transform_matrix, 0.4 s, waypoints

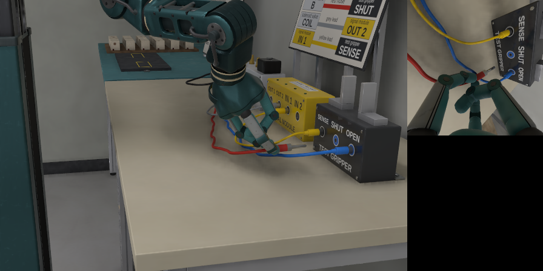R 378 -262 871, 59 -2 -81, 54 -73 41, 12, tips 0 -6 147, -19 -11 99, -14 8 152. Base. Camera 65 -1067 1145, 21 93 -29, 98 -22 1
matrix: 0.599 0.542 0.589 0.378 0.683 -0.731 -0.022 -0.262 0.418 0.415 -0.808 0.871; gripper: 0.012; thumb: 0.000 -0.006 0.147; index: -0.019 -0.011 0.099; middle: -0.014 0.008 0.152
base: 0.000 0.000 0.000

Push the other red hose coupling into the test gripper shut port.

matrix: 0.586 0.594 0.551 0.417 0.705 -0.709 0.015 -0.261 0.399 0.380 -0.834 0.878; gripper: 0.000; thumb: 0.000 0.002 0.142; index: -0.018 -0.011 0.099; middle: -0.005 0.004 0.148
